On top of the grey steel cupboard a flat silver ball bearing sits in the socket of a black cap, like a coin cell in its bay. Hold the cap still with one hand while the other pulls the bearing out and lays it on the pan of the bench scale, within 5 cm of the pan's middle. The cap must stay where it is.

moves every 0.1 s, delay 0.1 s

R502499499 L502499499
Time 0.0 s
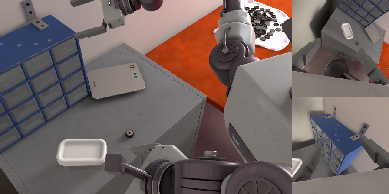C549 R444619433405529494482459590104e566594471 L485623308448573544552486585104e536595226

R502500498 L501502504500500501500e499499501
R503502497500500498500 L499507511501501502500e499498502
R504508493501499494500 L495516523501502503500e495497505
R507516487502499490460 L493524534502503504500e490496511
R509523482502499486460 L491529541502504504500e481500518
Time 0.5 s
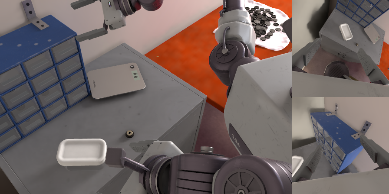C549 R446623430407536494478460589100e564590470 L483629316446571546554487583104e534593228

R511527479502498483460 L491530544503504505460e473509523
R512527479503498482460 L492531545503504505460
R512526479503498483460 L493531544503505506460
R512525480503498484460 L497533542503505506460
R513525479502498483464 L501536540503505506460
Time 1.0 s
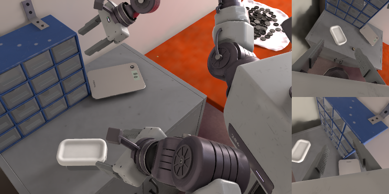C549 R450637420422562493465464587056e553576463 L478645338444564553561488578076e520602241

R514526479502498482500 L505539538503505507467
R513526478502498482500 L507539535503505507500
R514527478503498482500 L509539533503505507500
R516529478503497482500 L510539533503505506500
R519532478503497482500e462491479 L509537530503504506500
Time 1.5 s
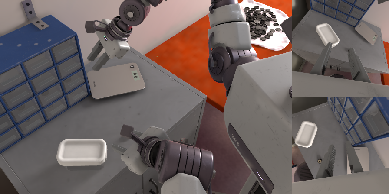C549 R457651409445583495452474584029e537564451 L481665356443556560569492572043e510625253

R522536478502498481500e458499482 L509535529503504506500
R526542479502498481500 L509535529503504506500
R528545480502498482500 L509536531503505506500e520579511
R530545482502498484500 L509538531503505506500
R529543484502498485500e456518485 L509542530503505506500
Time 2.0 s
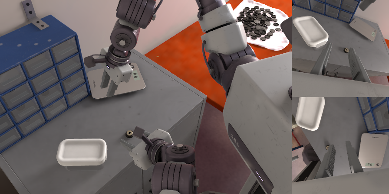C549 R469672399474596497443487581029e516564441 L485684372443547567575496566043e516662260

R527542486502498487500e456523488 L508543527503504506500
R525544487501499488500 L507543524503503506500
R523546488501499489500 L506535520503503505500
R521547488501499489500 L505525515502502504500
R517537491501499492500e468530487 L502513509502502503500
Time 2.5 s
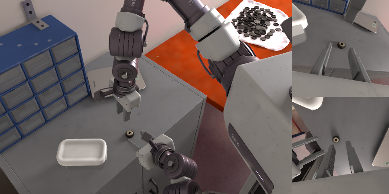C549 R481695393495600499439497579029e494576431 L488703384444541572578499562043e533687267

R511522494501499495500e481524496 L502506505501501502500
R507508497e492514501
R504501498500500499500
hold
hold
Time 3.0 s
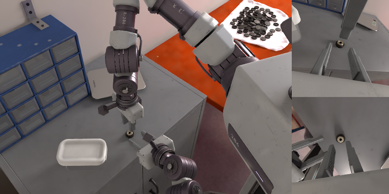C549 R484701391500600500439500579029e489583430 L488705385444539573579500561043e534689268

hold
hold
hold
R502498500 L502499499
hold
L502499499
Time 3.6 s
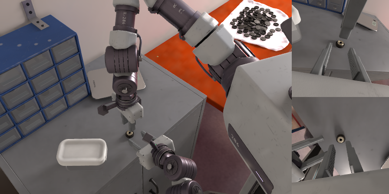C549 R484701391500600500439500579029e490582431 L488705385443539573579500561043e534689268

R502499499
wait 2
R501500500 L501499501
R501502500 L499500503
R501506500 L496503507
R501510500 L492505512
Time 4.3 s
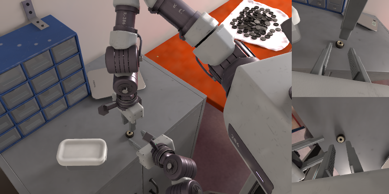C549 R484702391500600500439500579029e489583430 L487705387444539573579500561043e533689269

R500514500 L489507515
R500517500 L487507517
R501518500 L489507515
R502517499 L491506513
R502513499 L495505508
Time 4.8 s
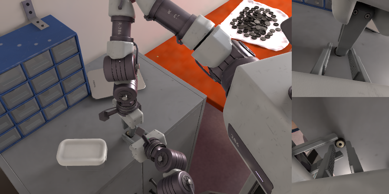C549 R483711392500600500439500579029e484590429 L481709394444539573579500561043e531689277

R501509499 L498504503
R501505499
hold
hold
R501501500500500500490 L501499500500500500460
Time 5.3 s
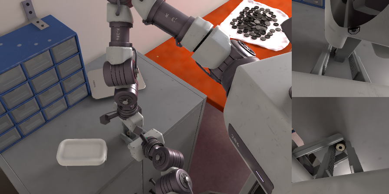C549 R484713392500600500439500579029e483592428 L481710395444539573579500561043e531689278

R501501500500500500490 L501499500500500500460
R501501500500500500490 L501499500500500500460
R502500499500500500490 L501499499500500500464
R502500499500500500490
R502500500500500500490
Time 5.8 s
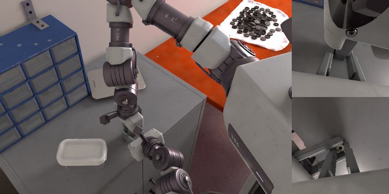C549 R483714392500600500439500579021e483592428 L481710395444539573579500561030e531689278

hold
hold
hold
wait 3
R501498500 L501500499
R501496500 L501501500
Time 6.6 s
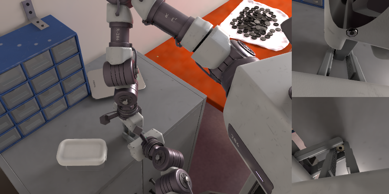C549 R483714391500600500439500579020e483592428 L481710395444539573579500561030e531689279

R502492500 L501502499
R502488499 L501504499
R502488499
R502489499 L501507498499500500500
hold
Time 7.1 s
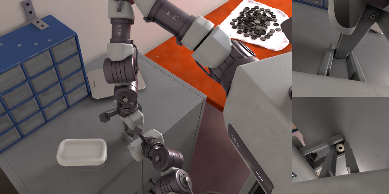C549 R484710392500600500439500579020e485589429 L481710395443538573579500561030e531689278

hold
hold
hold
R501496499 L501502499
R501492499 L501500499
R501486499 L502499499
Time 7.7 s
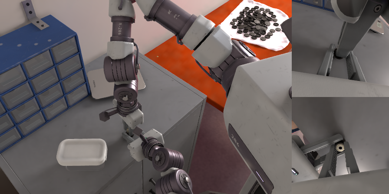C549 R484709392500600500439500579020e485588429 L481710395444538573579500561030e531689278

R501481501 L502498499499500500515
R500483505500502501500
R499489512500506502500
R497495523500511504500
R495498531499514505500 L501498500
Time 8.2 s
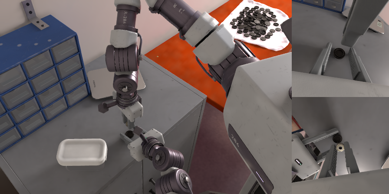C549 R483702396497600500445499584020e492584436 L481710395444539573579500561045e531689278

R495499537499516506500 L504496496
R495499539499517506500 L508493491
R496498539500517506500 L515489482
R495498538500517507500 L521484474501500500535
R494499538501517507500 L525480469
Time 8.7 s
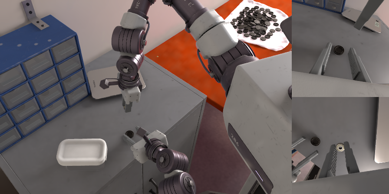C549 R480702416487599500471497596020e510592457 L486706389444539573579500561045e532689272

R493499538500517506500 L526479467
R492499538500517506500e527499514 L525480469
R490498538500518507500 L522483472
R489498539500518507500 L516487480
R487498538499517506500 L510492487
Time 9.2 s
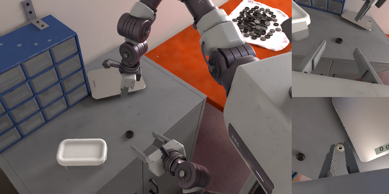C549 R475702435477597504502496600020e524592465 L497697375444539573579500561080e537687257

R485499537499517506500 L505496495
R483500535500517506500
R482502532500516506500
R483505528500515506500
R487509520500511504500
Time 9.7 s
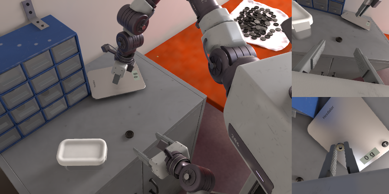C549 R466703452470595510530499595020e527593466 L498696374444539573579500561080e537687256

R492512512500506503500
R496512504
R499509501500501501500
R501506499
hold
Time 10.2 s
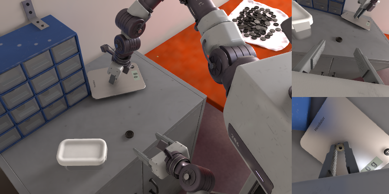C549 R463709455468594512536500593020e526598468 L498696374444539573579500561080e537687256

R502500499
hold
hold
R501499499500500500512
R501498499
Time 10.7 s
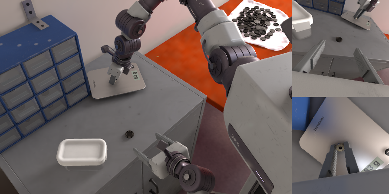C549 R463709455468594512536500593021e526598468 L498696374444539573579500561080e537687256

hold
R502497500
R503494500
R504489499500500500540
R506478498500500500540
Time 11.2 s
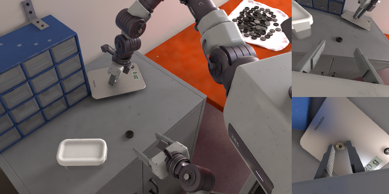C549 R464707455468594512536500593037e526596467 L497696374444539573579500561080e537687256

R508467497500500500540
R509458496500500500535
R510456495
R510458496
R509463496
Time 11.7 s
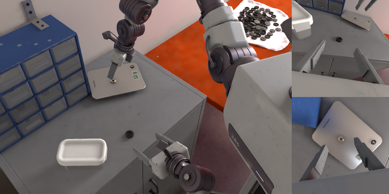C549 R468688453468594512536500593080e535581463 L498696374444539573579500561080e537687256

R507475498
R504486499
R502494499
hold
hold
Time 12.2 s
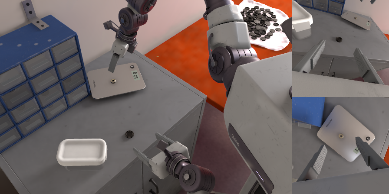C549 R469681453468594512536500593080e538576461 L497696374444539573579500561080e537687256

hold
hold
hold
hold
hold
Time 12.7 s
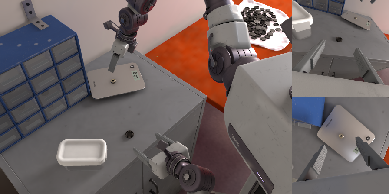C549 R469681453468594512536500593080e538576461 L498696374444539573579500561080e537687256

hold
hold
hold
hold
hold
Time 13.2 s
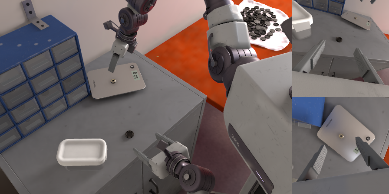C549 R469681453468594512536500593080e538576461 L498696374444539573579500561080e537687256

done
